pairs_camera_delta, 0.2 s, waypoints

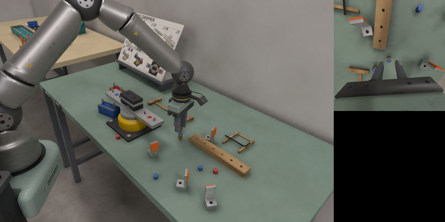R 52 59 971, -1 85 53, -56 44 -71, 32. Base. Camera 1433, 0 -85 -53

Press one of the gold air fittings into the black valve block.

position x=+1 y=+4 z=+3 rotation rx=+0.0 ry=+0.1 rz=-0.3 | base forward=+0 left=+0 turn_left=+0.0
